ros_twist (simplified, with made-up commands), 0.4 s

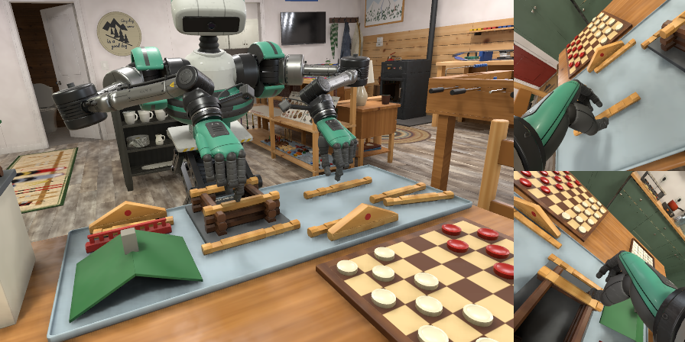R 655 -145 106, -1 0 -100, 100 7 -1, 13, tips 15 27 125, 16 67 126, 7 44 74, -10 40 67, -22 39 60. L 559 152 55, 0 -1 -100, -100 -1 0, 13, tips 15 -27 125, 15 -67 126, 6 -43 74, -10 -40 66, -22 -39 59. Base. Camera 1216 -326 340, -88 36 -32, 40 91 -6

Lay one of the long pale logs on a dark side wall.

right_twist: {linear: {x: 0.065, y: 0.052, z: -0.084}, angular: {x: 0.01, y: 0.01, z: -0.14}}
right_gripper: {position: 0.013}
right_thumb: {thumb_x: 0.000, thumb_y: 0.000, thumb_z: 0.000}
right_index: {index_x: 0.000, index_y: 0.000, index_z: 0.000}
right_middle: {middle_x: 0.000, middle_y: 0.000, middle_z: 0.000}
right_ring: {ring_x: 0.000, ring_y: 0.000, ring_z: 0.000}
right_little: {little_x: 0.000, little_y: 0.000, little_z: 0.000}
left_twist: {linear: {x: 0.006, y: 0.036, z: -0.025}, angular: {x: 0.01, y: -0.01, z: 0.02}}
left_gripper: {position: 0.013}
left_thumb: {thumb_x: 0.000, thumb_y: 0.000, thumb_z: 0.000}
left_index: {index_x: 0.000, index_y: 0.000, index_z: 0.000}
left_middle: {middle_x: 0.000, middle_y: 0.000, middle_z: 0.000}
left_ring: {ring_x: 0.000, ring_y: 0.000, ring_z: 0.000}
left_little: {little_x: 0.000, little_y: 0.000, little_z: 0.000}
cmd_vel: {linear: {x: 0.000, y: 0.000}, angular: {z: 0.000}}
